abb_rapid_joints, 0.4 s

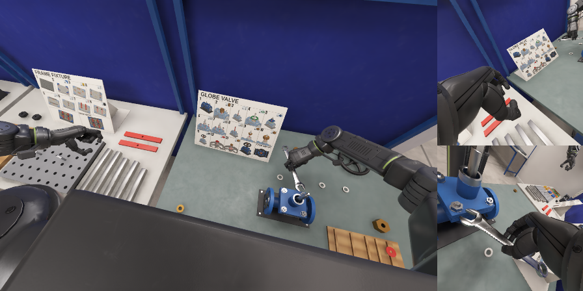R joints 60 42 -95 62 122 -67 -107, 460 -239 140, -7 -2 -100, -38 92 1, 13, tips 11 25 104, 20 51 105, 5 50 105, -8 36 47, -18 35 42. L joints 73 112 -106 100 155 -45 -70, 301 482 319, 0 -40 -92, -93 33 -14, 15, tips 14 -20 90, 14 -59 92, 6 -36 62, -8 -34 55, -18 -33 50. Torso joints 941. Base. Head 13 59. Camera 119 16 795, 50 11 -86, 22 -98 0
T_ROB_R: MoveAbsJ [59.9,41.7,-94.7,61.8,121.8,-67.3,-107.2], vmax, fine, tool0;
T_ROB_R: g_MoveTo 12.8;
T_ROB_R: Set_thumb [11.0,25.1,104.2];
T_ROB_R: Set_index [20.0,50.9,105.4];
T_ROB_R: Set_middle [5.0,50.1,104.8];
T_ROB_R: Set_ring [-8.4,36.2,46.9];
T_ROB_R: Set_little [-18.3,35.3,42.3];
T_ROB_L: MoveAbsJ [73.2,112.4,-106.3,99.7,154.7,-45.2,-69.6], vmax, fine, tool0;
T_ROB_L: g_MoveTo 14.9;
T_ROB_L: Set_thumb [13.9,-20.0,90.3];
T_ROB_L: Set_index [14.2,-58.6,91.7];
T_ROB_L: Set_middle [5.5,-36.4,62.1];
T_ROB_L: Set_ring [-8.0,-34.0,55.2];
T_ROB_L: Set_little [-18.0,-32.9,49.7];
Set_torso [940.9];
Set_base [0.0,0.0,0.0];
Set_head [12.5,59.1];

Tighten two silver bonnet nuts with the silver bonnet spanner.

T_ROB_R: MoveAbsJ [59.9,41.8,-94.7,61.8,121.8,-67.2,-107.2], vmax, fine, tool0;
T_ROB_R: g_MoveTo 0.2;
T_ROB_R: Set_thumb [15.0,44.1,98.1];
T_ROB_R: Set_index [18.8,41.8,102.4];
T_ROB_R: Set_middle [4.5,42.0,100.8];
T_ROB_R: Set_ring [-8.5,36.4,46.8];
T_ROB_R: Set_little [-17.7,34.5,43.0];
T_ROB_L: g_MoveTo 15.0;
T_ROB_L: Set_thumb [13.9,-19.4,90.9];
T_ROB_L: Set_index [13.5,-59.2,91.8];
T_ROB_L: Set_middle [5.5,-36.7,62.0];
T_ROB_L: Set_ring [-8.0,-34.1,55.1];
T_ROB_L: Set_little [-17.8,-32.9,49.0];
Set_base [0.0,0.1,0.0];
